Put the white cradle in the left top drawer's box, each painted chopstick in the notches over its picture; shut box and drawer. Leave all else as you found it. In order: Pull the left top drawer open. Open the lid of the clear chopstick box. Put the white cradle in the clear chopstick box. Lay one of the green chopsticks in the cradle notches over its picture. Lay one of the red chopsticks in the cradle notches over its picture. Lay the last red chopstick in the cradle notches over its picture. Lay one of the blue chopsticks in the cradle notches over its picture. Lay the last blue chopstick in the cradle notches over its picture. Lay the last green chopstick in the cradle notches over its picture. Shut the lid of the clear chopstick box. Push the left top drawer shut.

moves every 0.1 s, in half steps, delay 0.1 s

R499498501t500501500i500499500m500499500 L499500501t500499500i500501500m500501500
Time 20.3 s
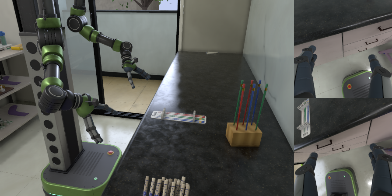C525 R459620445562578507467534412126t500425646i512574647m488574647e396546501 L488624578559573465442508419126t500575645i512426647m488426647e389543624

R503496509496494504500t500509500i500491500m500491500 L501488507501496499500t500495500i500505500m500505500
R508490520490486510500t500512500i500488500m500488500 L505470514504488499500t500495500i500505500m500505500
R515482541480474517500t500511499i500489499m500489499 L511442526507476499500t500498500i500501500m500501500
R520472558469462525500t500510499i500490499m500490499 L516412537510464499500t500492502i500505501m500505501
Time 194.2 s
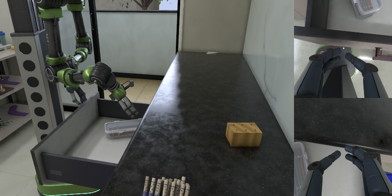C525 R484623477557578473485478404009t500486645i512513647m488512647e387593530 L401648554540591491478500402009t500514645i512488647m488488647e384589662

R493470465539534498500
R494482480524520499500 L498500501
hold
hold
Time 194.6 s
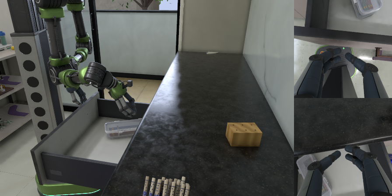C525 R483619471554582480466500406009t500486645i512513647m488512647e390593527 L401648554540591491478500402009t500514645i512488647m488488647e384589662

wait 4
R498498501
hold
hold
L511500499
L524500494
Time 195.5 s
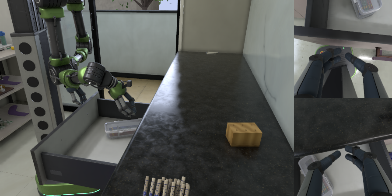C525 R483619471554582480466500406009t500486645i512513647m488512647e390593527 L402648554540591491478500403009t500514645i512488647m488488647e384589662

L540500491499500498500
L553500489
L575500484499500494500
L601500477498502492500
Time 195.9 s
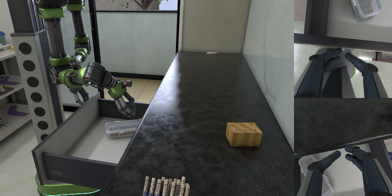C525 R483618471554582480466500406009t500486645i512513647m488512647e390593527 L409648552540591491478500402008t500514645i512489646m488488647e381589660

R500500500 L619500472497500490500
L627500471497500490500
L628500470496500488500i500498501
L627498471498500488500
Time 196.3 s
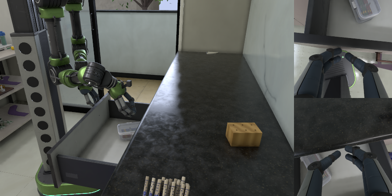C525 R483619471554582480466500406009t500486645i512513647m488512647e390593527 L428649548544589490478500402008t500514645i512488646m488488647e377591651

L625498472498500488500
L625498472498500488500i500498501
L625498472496500488500
L625500472497502490500
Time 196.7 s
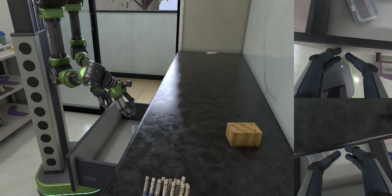C525 R483619471554582480466500406009t500486645i512513647m488512647e390593527 L448649543550586489478500402008t500514645i512488646m488488647e380593640

L625500472497500490500
L625498472499500489500i500498501
L625498472498500488500
L626498473496500488500i500497501
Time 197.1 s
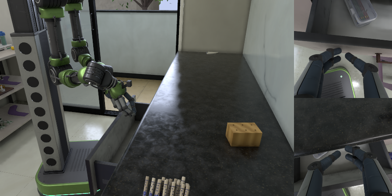C525 R483619471554582480466500406009t500486645i512513647m488512647e390593527 L468649539554583488478500403008t500514645i512488646m488488647e388593629

L626498473496500488500
L623498472497500490500
L613498475497500490500i500497502
L599498478498500492500
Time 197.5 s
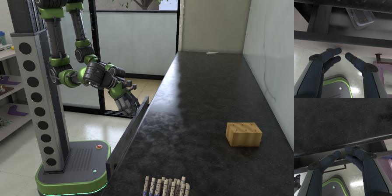C525 R483619471554582480466500406009t500486645i512513647m488512647e390593527 L490649533559580486478500403008t500514645i512488647m488488647e399591619

L581498483498500492500
L565498487499500494500i500497501
L553498489499500494500
L543500491i500500499
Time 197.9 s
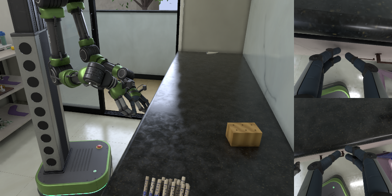C525 R483619471554582480466500406009t500486645i512513647m488512647e390593527 L502649531562577486478500402010t500514645i512485648m488488647e407588613

L529500494498500496500i500502499
hold
hold
hold
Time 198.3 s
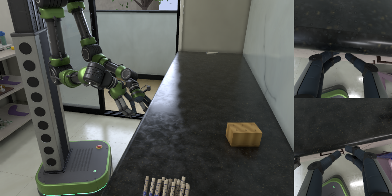C525 R483619471554582480466500406009t500486645i512513647m488512647e390593527 L505649530563577486478500402009t500514645i512487647m488488647e410587611

hold
hold
hold
L496496502
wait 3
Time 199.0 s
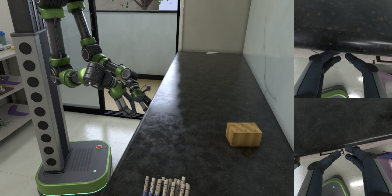C525 R483619471554582480466500406009t500486645i512513647m488512647e390593527 L504649530563577485478500402009t500514645i512487647m488488647e410587611

hold
L500500500
L506500499
L510498497
L511498499
L511498499
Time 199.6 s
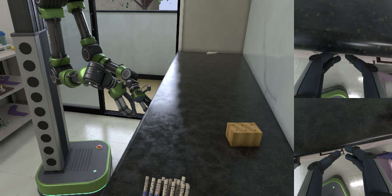C525 R483619471554582480466500406009t500486645i512513647m488512647e390593527 L506649530563577485478500402009t500514645i512487647m488488647e411586610

L509498500
L511498499
L514496497
L519496497
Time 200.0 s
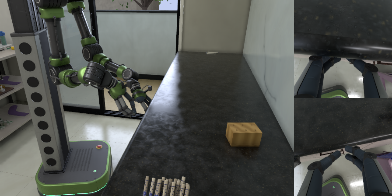C525 R483619471554582480466500406009t500486645i512513647m488512647e390593527 L506649530562577486478500402008t500514645i512488646m488488647e412586609

L522496495
L500498500
L497496499
Li500498502
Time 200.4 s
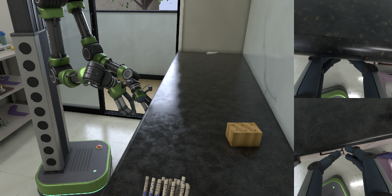C525 R483619471554582480466500406009t500486645i512513647m488512647e390593527 L506649530563577486478500402008t500514645i512488646m488488647e412586610

hold
hold
hold
L487484505t500508500i500490501m500491500
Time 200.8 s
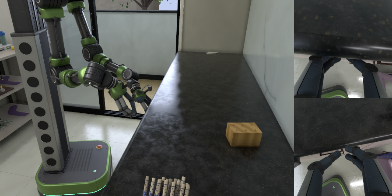C525 R483619471554582480466500406009t500486645i512513647m488512647e390593527 L506649530563577486478500402009t500514645i512488647m488488647e412586610

L471472508i500488501
L447454514m500493500
L426442518i500498499
L413432520
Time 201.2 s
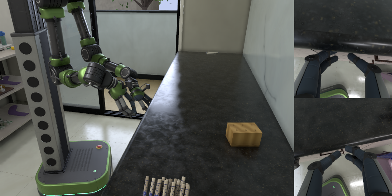C525 R483619471553582480466500406009t500486645i512513647m488512647e390593527 L501645531563577485478500403025t500521645i512477648m488480647e405589614

L412430521i500502499
L424438519
L440452515i500501500
L463470510
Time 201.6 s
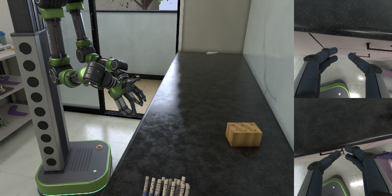C525 R483619471554582480466500406009t500486645i512513647m488512647e390593527 L488634534563576485478500403025t500522645i512479646m488480647e396592622

hold
hold
hold
hold
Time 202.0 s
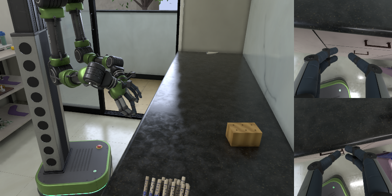C525 R483619471554582480466500406009t500486645i512513647m488512647e390593527 L485632535563577485478500402025t500522645i512479646m488480647e394592623

hold
hold
hold
hold
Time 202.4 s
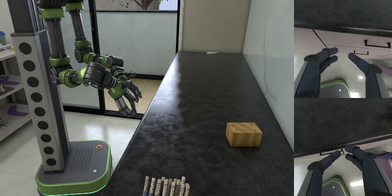C525 R483619471554582480466500406009t500486645i512513647m488512647e390593527 L485632535563577485478500402025t500522645i512479646m488480647e394592623

hold
hold
hold
hold
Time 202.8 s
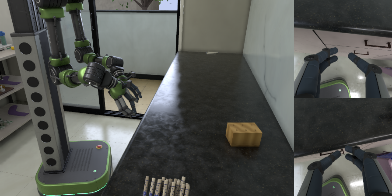C525 R483619471554582480466500406009t500486645i512513647m488512647e390593527 L485632535563577485478500402025t500522645i512479646m488480647e394592623

done
